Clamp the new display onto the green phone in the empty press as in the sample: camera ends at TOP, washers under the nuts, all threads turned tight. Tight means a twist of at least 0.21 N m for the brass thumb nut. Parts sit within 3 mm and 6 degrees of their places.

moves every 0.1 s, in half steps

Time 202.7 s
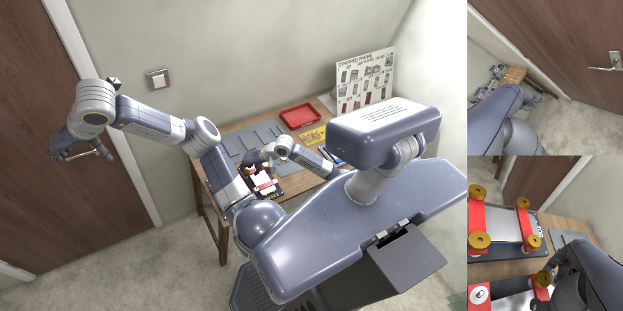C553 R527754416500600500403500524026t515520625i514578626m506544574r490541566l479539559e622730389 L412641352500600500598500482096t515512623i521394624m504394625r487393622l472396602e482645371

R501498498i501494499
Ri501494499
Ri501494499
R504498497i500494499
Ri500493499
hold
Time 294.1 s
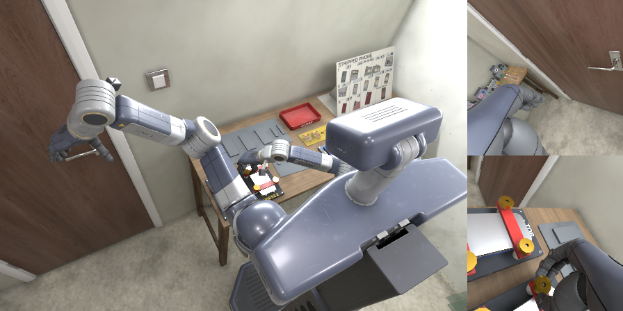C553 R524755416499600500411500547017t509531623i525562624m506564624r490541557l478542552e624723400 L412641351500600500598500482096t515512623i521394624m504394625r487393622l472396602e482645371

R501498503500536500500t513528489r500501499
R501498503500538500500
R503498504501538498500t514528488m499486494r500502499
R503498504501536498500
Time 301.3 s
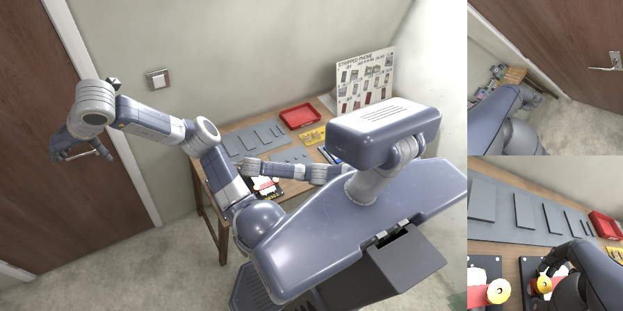C553 R524755416500600500515500599038t515520625i524574626m506573625r490540566l478539559e596724394 L412641352500600500598500482096t515512623i521394624m504394625r487393622l472396602e482645371

R503500499
hold
hold
R504486500500496500500
R506468501500492500500t500499500m500501500
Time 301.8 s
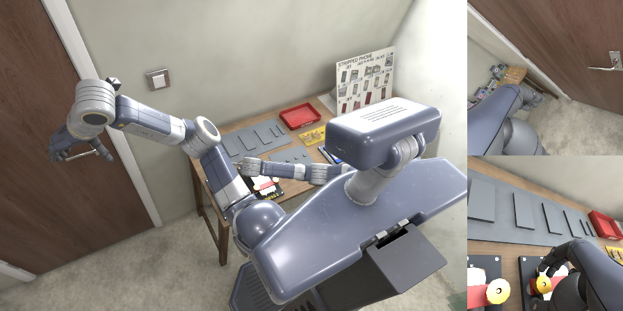C553 R524754416500600500514500599038t515520625i524574626m506573625r490540566l478539560e596724395 L412641352500600500598500482096t515512623i521394624m504394625r487393622l472396602e482645371

R507458499500482500500t500491500i500509500m500509500
R505454498500472500500t500489500i500511500m500511500
R505452498500468500500
R505452498499466502500
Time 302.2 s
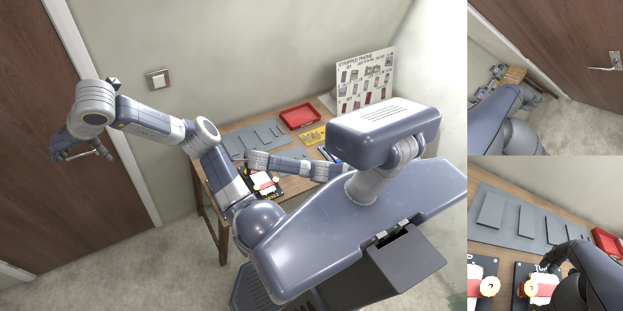C553 R525744416500600500495500600057t515511625i524583626m506583625r490540566l478539560e598723397 L412641352500600500598500482096t515512623i521394624m504394625r487393622l472396602e482645371

R506454496499464502500
R509454495500464500500e519488522
R515456492500466500500e521488521
R518458489500466500500
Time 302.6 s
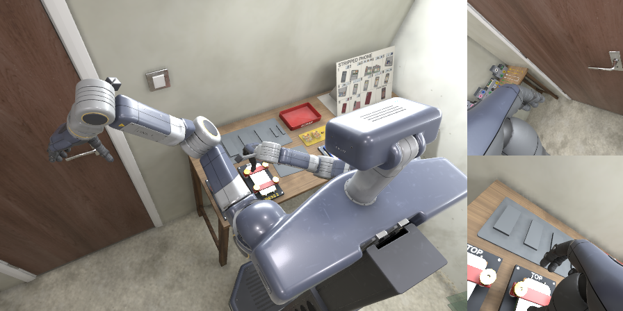C553 R526734415500600500469500595060t515509625i524584626m506584625r490540566l478539560e603721401 L412641352500600500598500482096t515512623i521394624m504394625r487393622l472396602e482645371

R525466483500466500500
R532476478500466500500
R538488476500466500500
R540496475500466500500
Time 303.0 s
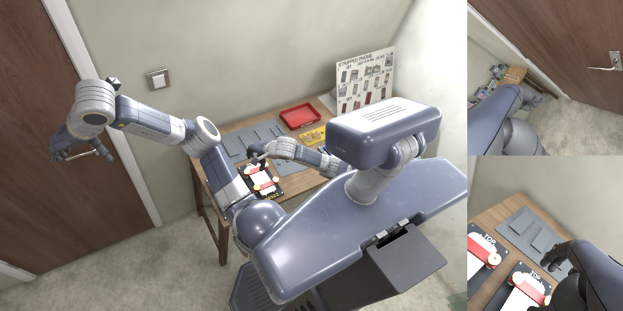C553 R533729411500600500445500583060t515509625i524584626m506584625r490540566l478539560e610723401 L412641352500600500598500482096t515512623i521394624m504394625r487393622l472396602e482645371

R536506475500466500500
R532512479500470500500
R521510488500480500500e532510484
hold
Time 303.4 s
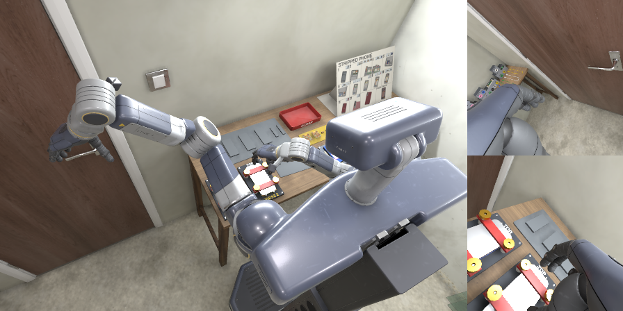C553 R539730407500600500428500569060t515509625i524584626m506584625r490540566l478539560e620727395 L413641352500600500598500482096t515512623i521394624m504394625r487393622l472396602e482645371

R503500499
hold
hold
hold
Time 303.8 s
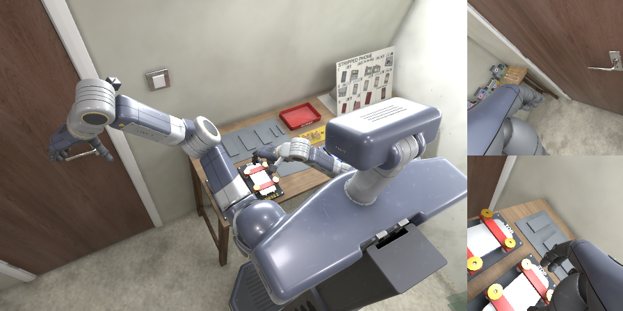C553 R539731407500600500428500569060t515509625i524584626m506584625r490540566l478539560e620727396 L412641352500600500598500482096t515512623i521394624m504394625r487393622l472396602e482645371

hold
hold
hold
hold
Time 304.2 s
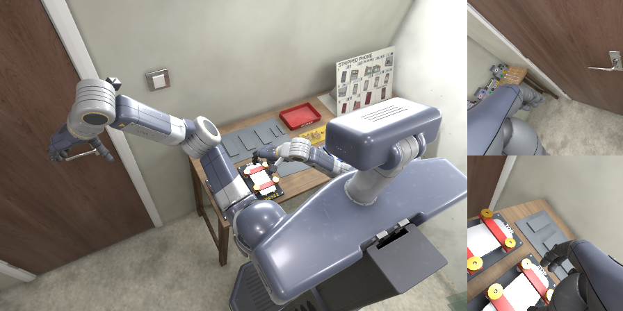C553 R539731407500600500428500569060t515509625i524584626m506584625r490540566l478539560e620727396 L413641352500600500598500482096t515512623i521394624m504394625r487393622l472396602e482645371

hold
hold
hold
hold
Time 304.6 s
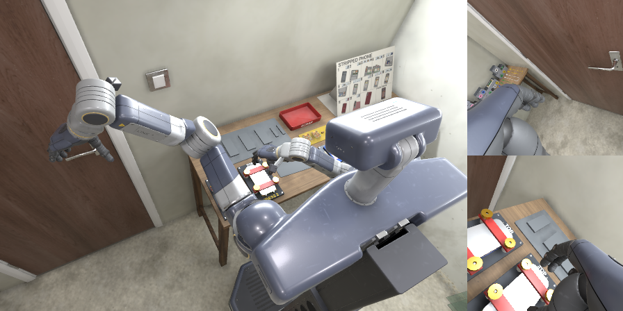C553 R539731407500600500428500569060t515509625i524584626m506584625r490540566l478539560e620727396 L412641352500600500598500482096t515512623i521394624m504394625r487393622l472396602e482645371

done
